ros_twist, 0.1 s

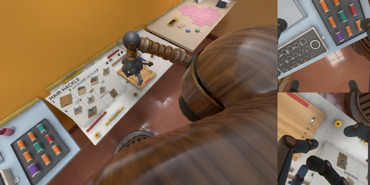R 485 -254 178, 5 1 -100, -5 100 0, 0, tips 0 -30 179, 70 0 179, 0 -24 127, -70 0 179. L 413 621 336, 0 0 -100, 50 -87 0, 195, tips 0 110 179, 110 0 179, 0 -110 179, -110 0 179. Base. Camera 88 -35 767, 40 -27 -88, -56 -83 0

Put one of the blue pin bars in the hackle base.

right_twist: {linear: {x: 0.000, y: 0.000, z: 0.000}, angular: {x: 0.00, y: 0.00, z: 0.00}}
right_gripper: {position: 0.000}
right_thumb: {thumb_x: 0.000, thumb_y: 0.000, thumb_z: 0.000}
right_index: {index_x: 0.000, index_y: 0.000, index_z: 0.000}
right_middle: {middle_x: 0.000, middle_y: 0.002, middle_z: -0.009}
right_ring: {ring_x: 0.000, ring_y: 0.000, ring_z: 0.000}
left_twist: {linear: {x: 0.000, y: 0.000, z: 0.000}, angular: {x: 0.00, y: 0.00, z: 0.00}}
left_gripper: {position: 0.195}
left_thumb: {thumb_x: 0.000, thumb_y: 0.000, thumb_z: 0.000}
left_index: {index_x: 0.000, index_y: 0.000, index_z: 0.000}
left_middle: {middle_x: 0.000, middle_y: 0.000, middle_z: 0.000}
left_ring: {ring_x: 0.000, ring_y: 0.000, ring_z: 0.000}
cmd_vel: {linear: {x: 0.000, y: 0.000}, angular: {z: 0.00}}
